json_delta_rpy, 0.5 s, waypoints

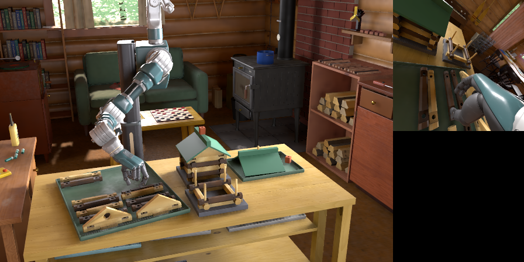R -70 -690 87, 1 0 -100, 95 -33 1, 34, tips 15 22 124, 24 71 126, 6 71 125, -10 40 66, -22 39 59. Base. Camera 9 -2161 810, 10 94 -34, 99 -11 -2

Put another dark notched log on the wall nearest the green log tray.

{"arm": {"position": {"x": -81.5, "y": -9.2, "z": -18.3}, "rotation": {"roll": -0.4, "pitch": 0.2, "yaw": -34.0}, "grip": 0.35, "thumb": {"thumb_x": 0.1, "thumb_y": -0.1, "thumb_z": 0.0}, "index": {"index_x": 0.0, "index_y": 0.1, "index_z": 0.0}, "middle": {"middle_x": 0.0, "middle_y": -0.3, "middle_z": 0.0}, "ring": {"ring_x": 0.0, "ring_y": 0.0, "ring_z": 0.1}, "little": {"little_x": 0.5, "little_y": 0.6, "little_z": -0.1}}, "base": {"forward": 0.1, "left": 0.1, "turn_left": 0.0}}
